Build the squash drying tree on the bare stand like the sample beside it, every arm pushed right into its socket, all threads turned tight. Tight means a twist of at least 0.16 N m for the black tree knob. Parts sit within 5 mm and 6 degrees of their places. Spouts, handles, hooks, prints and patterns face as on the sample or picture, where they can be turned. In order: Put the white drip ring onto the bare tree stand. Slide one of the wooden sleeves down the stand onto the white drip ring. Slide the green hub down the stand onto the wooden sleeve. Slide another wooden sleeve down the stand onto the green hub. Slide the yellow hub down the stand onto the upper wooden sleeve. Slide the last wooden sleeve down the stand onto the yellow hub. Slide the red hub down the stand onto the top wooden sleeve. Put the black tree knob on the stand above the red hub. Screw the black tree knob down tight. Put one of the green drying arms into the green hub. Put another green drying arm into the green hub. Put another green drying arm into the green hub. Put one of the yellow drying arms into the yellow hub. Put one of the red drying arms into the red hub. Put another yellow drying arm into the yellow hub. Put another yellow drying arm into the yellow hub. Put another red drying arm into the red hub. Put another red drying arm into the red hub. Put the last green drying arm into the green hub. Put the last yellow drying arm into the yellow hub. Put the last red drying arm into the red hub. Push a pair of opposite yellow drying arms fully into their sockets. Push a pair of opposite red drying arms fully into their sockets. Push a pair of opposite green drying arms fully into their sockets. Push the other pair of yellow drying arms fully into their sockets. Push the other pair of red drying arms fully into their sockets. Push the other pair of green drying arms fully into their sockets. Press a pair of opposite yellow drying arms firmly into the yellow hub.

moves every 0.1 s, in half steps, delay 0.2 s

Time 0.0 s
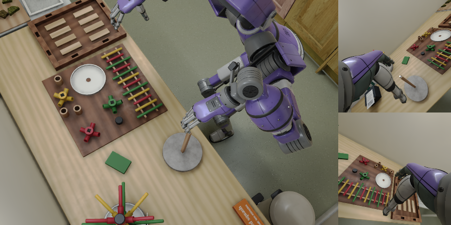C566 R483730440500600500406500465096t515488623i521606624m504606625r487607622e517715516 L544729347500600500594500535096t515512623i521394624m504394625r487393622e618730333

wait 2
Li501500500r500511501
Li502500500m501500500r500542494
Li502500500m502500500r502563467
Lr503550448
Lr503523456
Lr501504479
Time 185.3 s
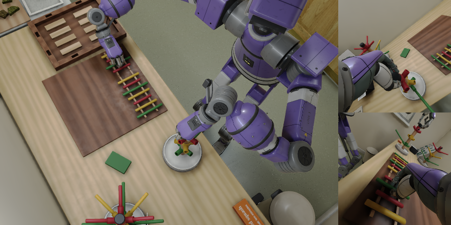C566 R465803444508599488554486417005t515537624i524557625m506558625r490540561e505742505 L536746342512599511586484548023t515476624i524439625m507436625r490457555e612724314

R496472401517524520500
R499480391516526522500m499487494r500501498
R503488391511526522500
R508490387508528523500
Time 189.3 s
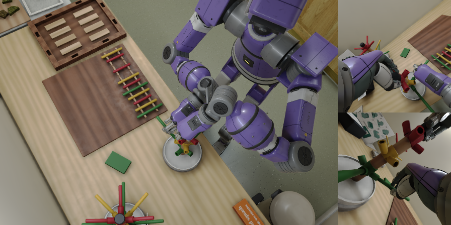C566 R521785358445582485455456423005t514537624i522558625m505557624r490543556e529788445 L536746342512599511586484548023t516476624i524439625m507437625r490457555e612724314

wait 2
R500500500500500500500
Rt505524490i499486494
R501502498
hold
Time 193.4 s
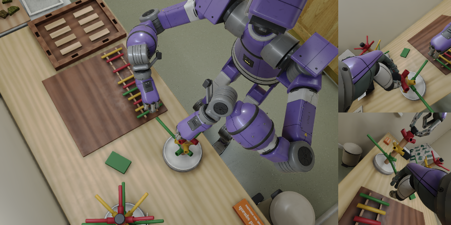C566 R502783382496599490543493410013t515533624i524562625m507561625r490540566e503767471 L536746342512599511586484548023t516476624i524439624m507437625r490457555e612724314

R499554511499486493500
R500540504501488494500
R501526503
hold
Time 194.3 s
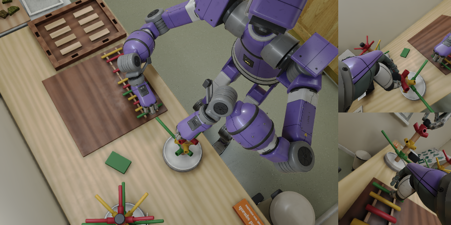C566 R502798386507599488553487416013t515533624i524562625m507561625r490540566e509772476 L536746342512599511586484548023t516476624i524439624m507437625r490457555e612724314

R500528500
hold
R500506500
hold
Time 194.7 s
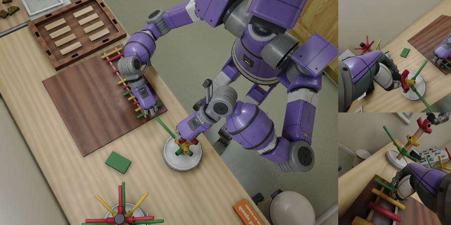C566 R502804386507599488553487416013t515533624i524562625m507561625r490540566e510774476 L536746342512599511586484548023t516476624i524439624m507437625r490457555e612724314

hold
R498500499t500504500i500496500m500495500
hold
Ri500496500m500495500
Rt500499500m500500499
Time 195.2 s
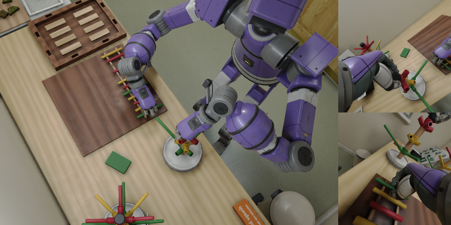C566 R502804386507599488553487416010t515534624i524560625m507559625r490540566e511774476 L536746342512599511586484548023t516476624i524439624m507437625r490457555e612724314

Rt501510497i499496499m499495498r500500499
Rt502521492i498492496m499490495r500500497 Li498509497m499511496
Rt504528488i497488495m499486494
Rm499487493r500500497
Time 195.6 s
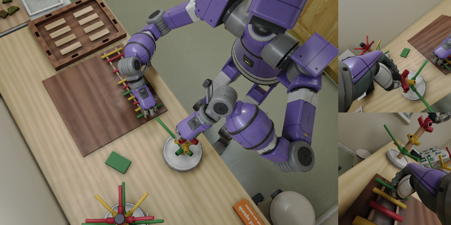C566 R502804386507599488553487416007t515535624i524558625m506557625r490540565e511774476 L536746342512599511586484548023t516476624i524439624m507437625r490457555e612724314

R499488497t503526489r500500497
R496466495498500499500i498488495m499487493
R478456477492502498500r500500497
R450462449479504498500
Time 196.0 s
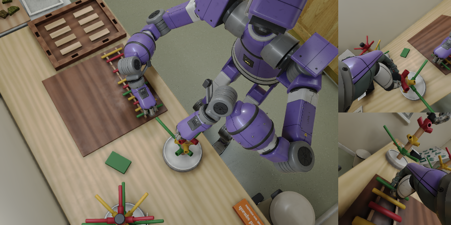C566 R502803386507599488553486416005t515537624i523558625m506557625r490540561e510774476 L536746342512599511586484548023t516476624i524439624m507437625r490457555e612724314

R446472417471504498500r500501497
R463474394468502501500
R490472382469500504500
R517470382473496504500r500501499
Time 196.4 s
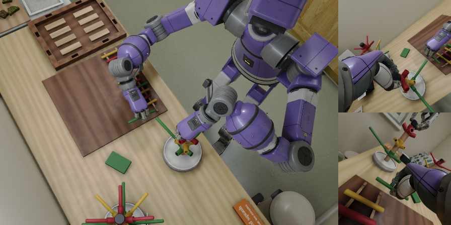C566 R493795373508596473551473419005t515537624i523557625m507557625r490541558e508773468 L536746342512599511586484548023t516476624i524439624m507437625r490457555e612724314

R539468383477490506500
R554468389479486505500
R561472397483482507500r500501499
R559476409486482506500
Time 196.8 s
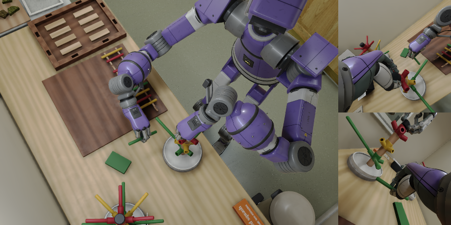C566 R498788348507589456556460428005t515537624i523557625m507557625r490542557e509774450 L536746342512599511586484548023t516476624i524439624m507437625r490457555e612724314

R556482421488482505500
R552490437488482505500
R543498457488484505500
R539506473487486502500e507498486 Lt502470489
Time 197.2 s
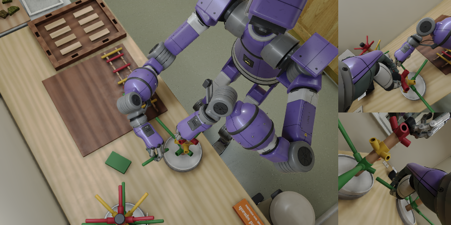C566 R510783329510585449567456440005t515537624i523557625m507557625r490543556e513772432 L536746342512599511586484548023t516476624i524439624m507437625r490457555e612724314

R526508489491492500500e497498501
R510506498496496500500
R503502499
hold
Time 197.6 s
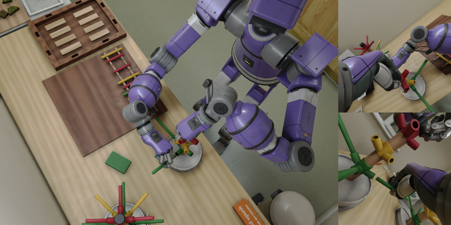C566 R517784324513581444572453449005t515537624i523557625m507557625r490543556e514771428 L536746342512599511586484548023t516476624i524439624m507437625r490457555e612724314

R498500499
hold
hold
R498502499
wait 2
R498500499
Rt502525489
hold
R502500501498498504500
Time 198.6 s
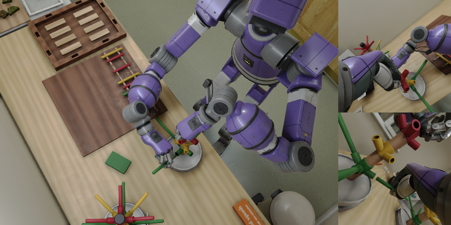C566 R517784324514581443572453450005t515537624i523557625m507557625r490543556e514771428 L536746342512599511586484548023t516476624i524439625m507437625r490457555e612724314

R505498503499494506500
R507500504
R507502504
R506506506
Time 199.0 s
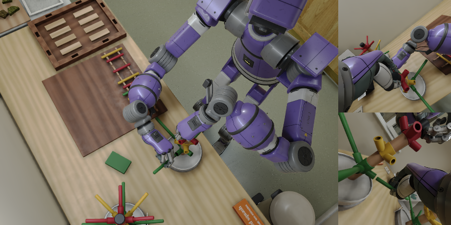C566 R518784324513581443575454452005t515537624i523557625m507557625r490543556e514771428 L536746342512599511586484548023t516476624i524439625m507437625r490457555e612724314

R506504506
hold
hold
hold
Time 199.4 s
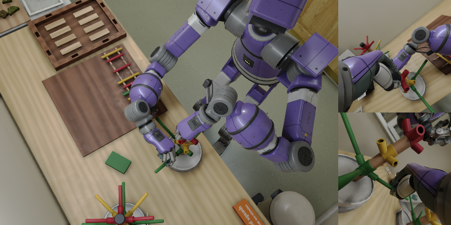C566 R519784326513581443575455452005t514537624i523557625m507557625r490543556e515772429 L536746342512599511586484548023t516476624i524439625m507437625r490457555e612724314

R504504505
R507504508
R509506509
R509508509
hold
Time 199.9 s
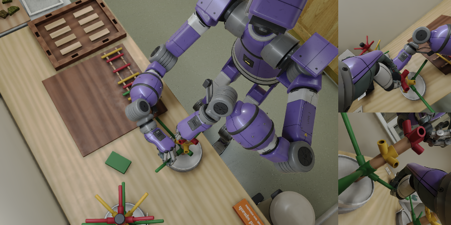C566 R520784326512581443575454452005t514537624i523557625m507557625r490543556e515773430 L536746342512599511586484548023t516476624i524439624m507437625r490457555e612724314

hold
hold
R500500500500500500500
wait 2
R500502500 Lt501470490i498508498m499510497
R498500499
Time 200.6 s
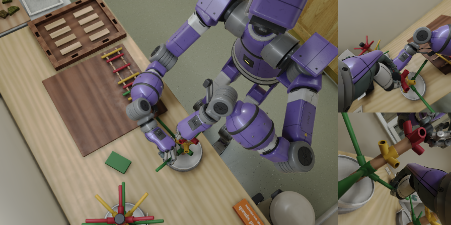C566 R520784327512581442575454452005t514537624i523557625m507557625r490543556e515773431 L536746342512599511586484548023t516477624i524439624m507437624r490457555e612724314

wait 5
Ri499489496
hold
Rt503521492i499491497m499489495
Rt501508498i499497499m499496499
Rt500499500i499500500m500501500
Ri499501500
Rt500499499i499502499m500502499
Rt500499500i500502500m500502500
Rt500499500i500502500m500502500
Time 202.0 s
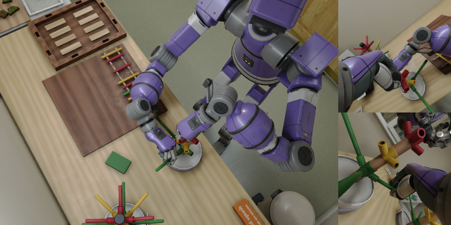C566 R520784327512581442575454452009t514534624i523559625m507559625r490543556e515773431 L536746342512599511587484547023t515476624i523439625m506437625r490457555e612724314

Rt500499500i500501500m500501500
R498500499m500501500r500499503
R495488509501500498500t501499500r500499505
R488472523504500497500r500499505
R457470538512506490500i501501501r500499506
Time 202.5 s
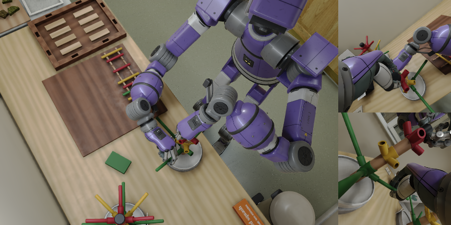C566 R520784327512581443575454452013t514533624i523561625m507561625r490542557e515773431 L536746342512599511587484547023t515476624i523439625m506437625r490457555e612724314

R422478549522514480500r500499505
R413498567528518476500r500499504
R417512588530518477500m499501500
R438526601529516484500
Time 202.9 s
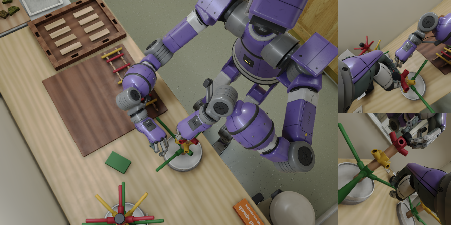C566 R509779336517585451567453442014t515533624i524562626m507561625r490541564e510770435 L536746342512599511587484547023t515476624i523439625m506437625r490457555e612724314

R452534608528512490500
R464536610522508496500 Lt501470489
R472538612521506500500
R477536612519506503500
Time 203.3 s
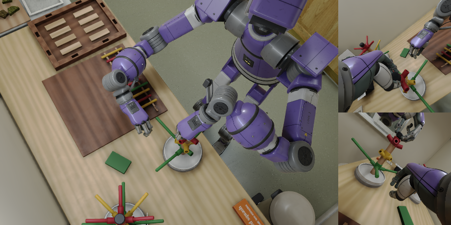C566 R497784359521592467555460427014t515532624i524562626m506562625r490540566e505769450 L536746342512599511586484548023t515476624i523439625m506437625r490457555e612724314

R480536614519504508500
R482530606516502508500
R483528597515502510500
R484522582512502511500e505474573
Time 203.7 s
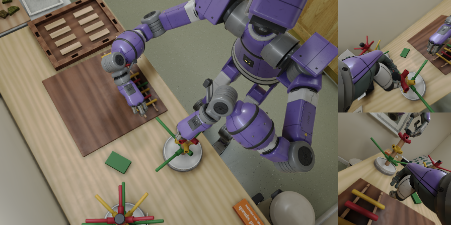C566 R492792384517596478553472420014t515532624i524562626m506562625r490540566e505769470 L536746342512599511586484548023t515476624i523439625m506437625r490457555e612724314

R486520569511500510500
R489518551508500506500
R491516534507502504500
R493510517505502503500
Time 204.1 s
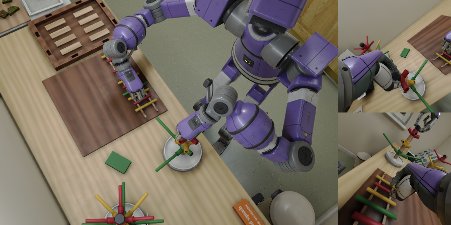C566 R489796401509598485554483418014t515532624i524562626m506562625r490540566e506764486 L536746342512599511586484548023t515476624i523439625m506437625r490457555e612724314

hold
R498502499
hold
hold
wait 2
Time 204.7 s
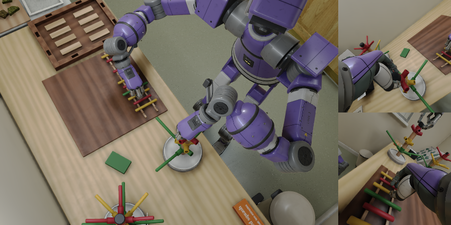C566 R488798404508599488553486417014t515532624i524562626m506562625r490540566e507763490 L536746342512599511586484548023t515476624i523439625m506437625r490457555e612724314

R499500497
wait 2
R500516500
R500530500
R498534499
R499528497
R501518498
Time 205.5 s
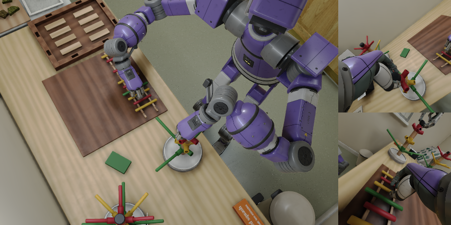C566 R488801404508599488553486417014t515532624i524562626m506562625r490540566e507764490 L536746342512599511586484548023t515476624i523439625m506437625r490457555e612724314

hold
hold
hold
Rt500503501i500494500m500496501
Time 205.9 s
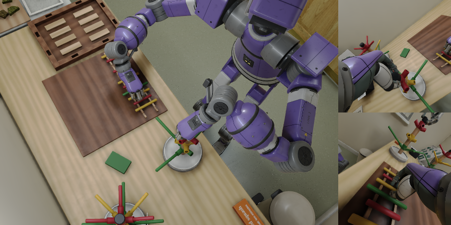C566 R488804404508599488553486417014t515532624i524562626m506561625r490540566e508765489 L536746342512599511586484548023t515476624i523439625m506437625r490457555e612724314

hold
Rt500504500i500493499m500496500
Rt500502499i499498499m500499499
Rt501513496i498494498m500495498r500500499
